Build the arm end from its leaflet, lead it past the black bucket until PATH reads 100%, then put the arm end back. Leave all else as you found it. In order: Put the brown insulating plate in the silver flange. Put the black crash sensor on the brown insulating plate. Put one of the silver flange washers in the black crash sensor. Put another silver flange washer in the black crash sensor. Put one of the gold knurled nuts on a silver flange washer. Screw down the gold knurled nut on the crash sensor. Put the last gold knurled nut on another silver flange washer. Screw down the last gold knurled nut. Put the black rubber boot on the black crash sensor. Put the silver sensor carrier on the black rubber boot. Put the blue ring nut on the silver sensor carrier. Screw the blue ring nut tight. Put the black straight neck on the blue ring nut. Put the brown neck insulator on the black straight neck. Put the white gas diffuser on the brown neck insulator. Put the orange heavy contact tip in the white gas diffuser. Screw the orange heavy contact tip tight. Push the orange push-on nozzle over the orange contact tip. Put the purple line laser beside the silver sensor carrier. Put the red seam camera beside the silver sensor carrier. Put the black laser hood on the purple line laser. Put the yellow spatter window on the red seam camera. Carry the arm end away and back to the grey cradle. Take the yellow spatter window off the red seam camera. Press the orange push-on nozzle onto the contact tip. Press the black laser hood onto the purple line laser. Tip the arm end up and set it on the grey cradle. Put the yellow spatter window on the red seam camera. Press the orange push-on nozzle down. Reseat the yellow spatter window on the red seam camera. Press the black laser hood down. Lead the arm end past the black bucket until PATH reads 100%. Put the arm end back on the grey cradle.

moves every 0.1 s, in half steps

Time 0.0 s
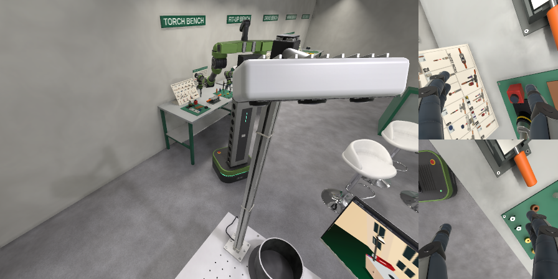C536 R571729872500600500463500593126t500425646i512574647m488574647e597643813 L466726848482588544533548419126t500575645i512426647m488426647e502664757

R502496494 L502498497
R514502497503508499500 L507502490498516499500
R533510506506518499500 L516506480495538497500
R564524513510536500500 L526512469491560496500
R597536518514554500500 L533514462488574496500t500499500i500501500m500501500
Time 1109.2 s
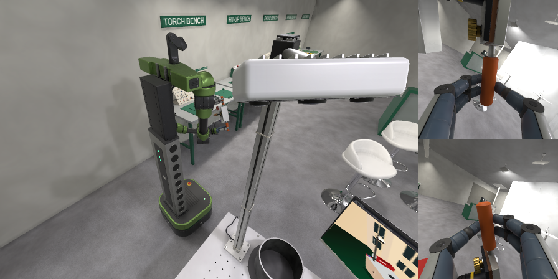C536 R533666640596482523513457411017t500480644i512514645m488515645e492696530 L547724612596487526517453414017t500517644i512483646m488483646e419700585

B503499501
B504500501
B504500501
B505500501
B505499501
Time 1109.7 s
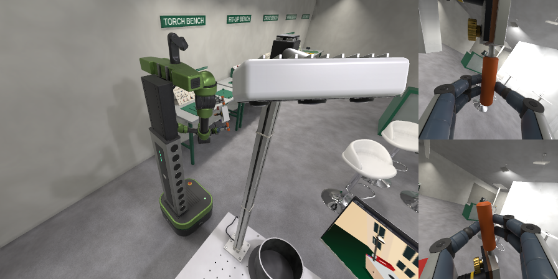C536 R535666642595482523513457411017t500480644i512514645m488515645e493696531 L549724614596487527518453414017t500517644i512483646m488483646e420700586

B505500501
B505499501
B505500501
B505499501
B505500501
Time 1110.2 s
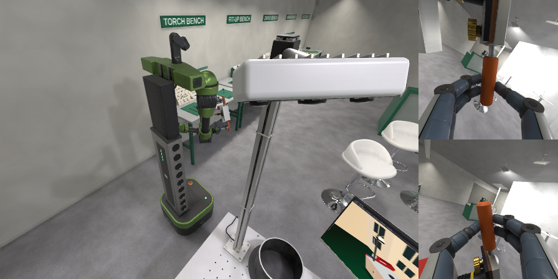C536 R536666643595482524514457411017t500480644i512514645m488515645e495696533 L551724615595487527518453414017t500517644i512483646m488483646e422700588

B506499501
B506500501
B506499501
B505500501
B506499502
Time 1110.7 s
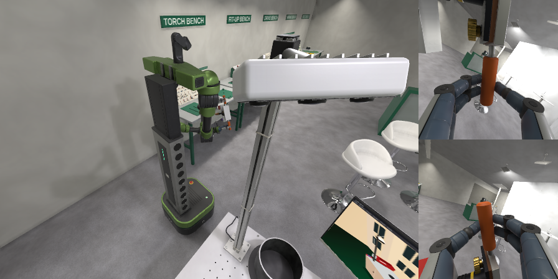C536 R538666646595482524514457411017t500480644i512514645m488515645e498696535 L553724618595487527518453414017t500517644i512483646m488483646e424700589

B506500502
B506499501
B505500501
B505499501
Lt500473487 B505500501
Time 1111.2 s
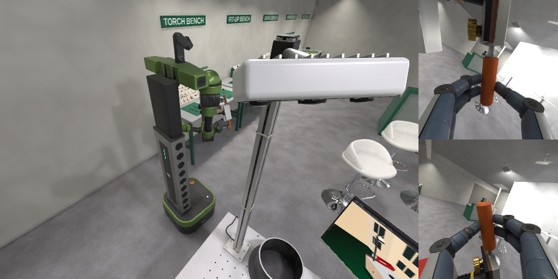C536 R540666648595482525515456411017t500480644i512514645m488515645e500696537 L555724620595487528519453414017t500517644i512483646m488483646e426700591

B506499501
B506500501
B505499501
B504500501
B504500502
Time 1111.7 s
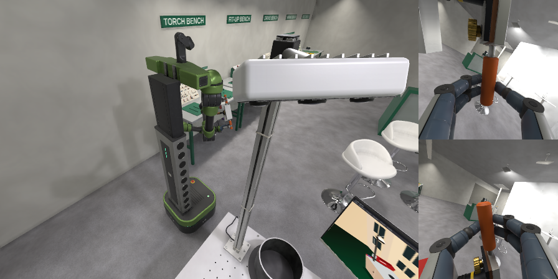C536 R542666650595482525515456411017t500480644i512514645m488515645e502696538 L556724622595487528519453414017t500517645i512483646m488483646e428700593

B505500501
B504499501
B504499501
B503500501
B503500500
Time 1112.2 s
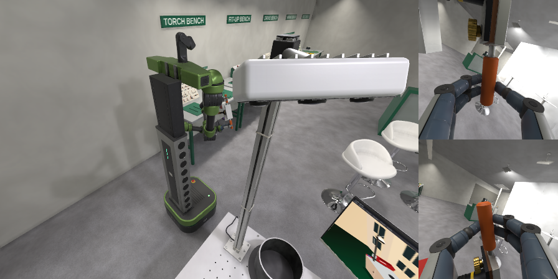C536 R543666651595482525515457411017t500480644i512514645m488515645e504696540 L558724623595487528519453414017t500517645i512483646m488483646e429700594

B503500500
hold
B502500501
hold
B502500501
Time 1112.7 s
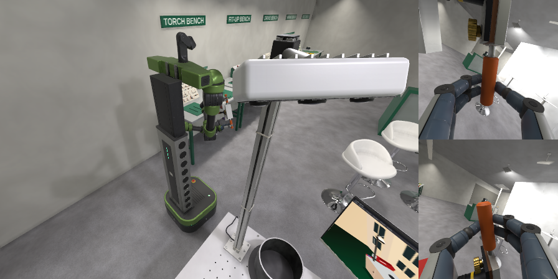C536 R543666652595482525515456411017t500480644i512514645m488515645e504696541 L558724624595487528519453414017t500517645i512483646m488483646e430700595

hold
hold
B503499500
B510499502
B522498505
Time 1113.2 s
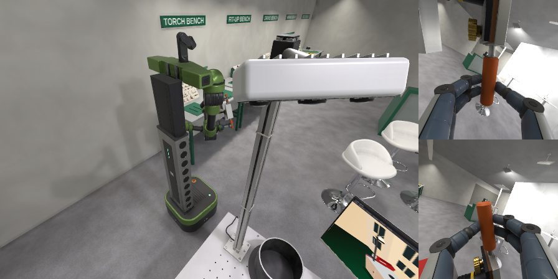C536 R544666653595481526516457411017t500480644i512514645m488515645e506696542 L559724626595487529520453414017t500517645i512483646m488483646e432700596

B534497508
B544496510
B551496511
B556496512
B558496513
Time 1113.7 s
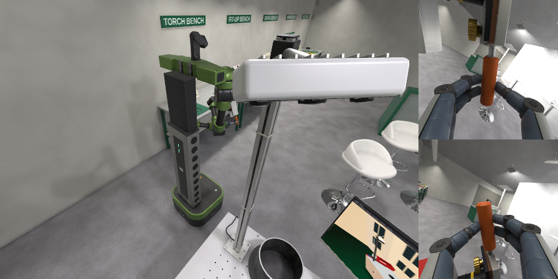C536 R560666673594482530519456412017t500480644i512514645m488515645e523696558 L576724646594487532523453415017t500517645i512483646m488483646e447700609

B557496513
B553496512
B547496510
B539497509
B528498507
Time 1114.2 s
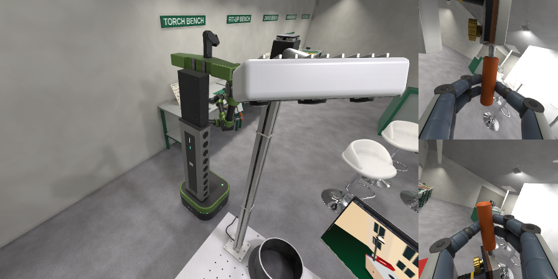C536 R574666693593482533523456413017t500480644i512514645m488515645e542696577 L590725667592487536526453416017t500517645i512483646m488483646e464700625

B516499504
Rm500480492
B501500500
B501500500
B503499501
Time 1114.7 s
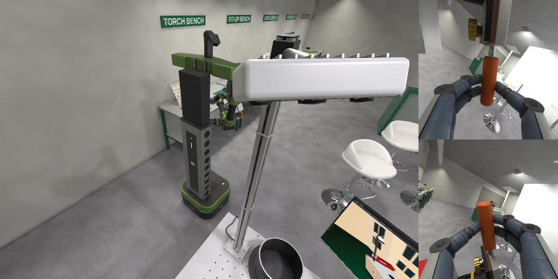C536 R574666694592481533523457413017t500480644i512514645m488515645e545696581 L591724668592487536526453416017t500517645i512483646m488483646e466700628

B504499501
B506499501
B507500501
B507500502
B507500502
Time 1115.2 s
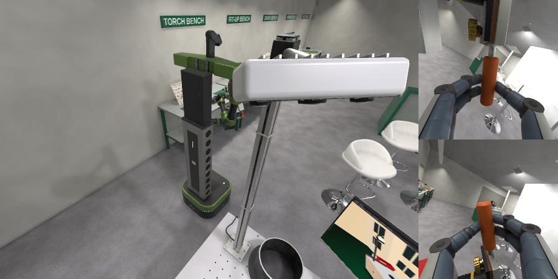C536 R576666698592482534523457413017t500480644i512514645m488515645e547696583 L594724671592487537527453416017t500517645i512483646m488483646e469700630

B508499502
B510499502
B510499502
B511499502
B511499502
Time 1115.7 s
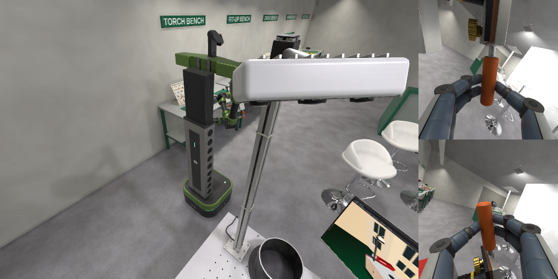C536 R579666702592482535524457413017t500480644i512514645m488515645e551696587 L597724676592487538528453416017t500517645i512483646m488483646e472700633

B511499503
B511499503
B511499503
B511499502
B511499502
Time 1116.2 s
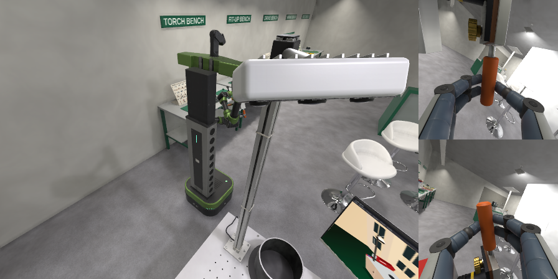C536 R582666706592482535525457413017t500480644i512514645m488515645e555696591 L599724680591487538528453417017t500517645i512483646m488483646e475700637

B511499502
B511499503
B510499502
Ri500479491m500479491 B510499502
B509499502
